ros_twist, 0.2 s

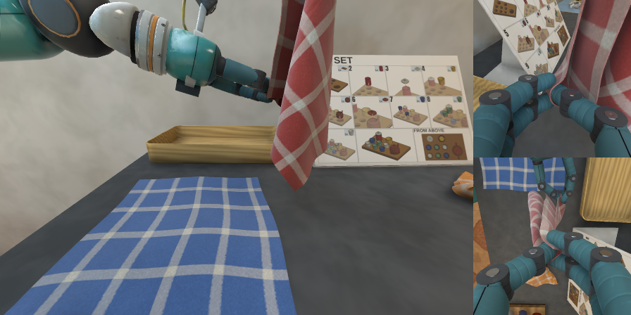R 447 -79 1207, 0 0 -100, 100 9 0, 0, tips 0 -4 145, 12 3 148, -12 2 146. L 467 -49 978, 30 -91 -29, -95 -31 0, 0, tips 0 5 146, 12 -5 148, -12 -4 147. Base. Head 0 23. Camera 192 0 975, 92 0 -39, 0 -100 0

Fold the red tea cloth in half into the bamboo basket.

right_twist: {linear: {x: 0.005, y: 0.000, z: -0.001}, angular: {x: 0.00, y: 0.00, z: 0.31}}
right_gripper: {position: 0.000}
right_thumb: {thumb_x: 0.000, thumb_y: 0.000, thumb_z: 0.000}
right_index: {index_x: 0.000, index_y: 0.000, index_z: 0.000}
right_middle: {middle_x: 0.000, middle_y: 0.000, middle_z: 0.000}
left_twist: {linear: {x: 0.002, y: 0.033, z: 0.011}, angular: {x: 0.14, y: 0.04, z: -0.04}}
left_gripper: {position: 0.000}
left_thumb: {thumb_x: 0.000, thumb_y: 0.000, thumb_z: 0.000}
left_index: {index_x: 0.000, index_y: 0.000, index_z: 0.000}
left_middle: {middle_x: 0.000, middle_y: 0.000, middle_z: 0.000}
cmd_vel: {linear: {x: 0.000, y: 0.000}, angular: {z: 0.00}}
head: {pan: 0.00, tilt: 0.00}
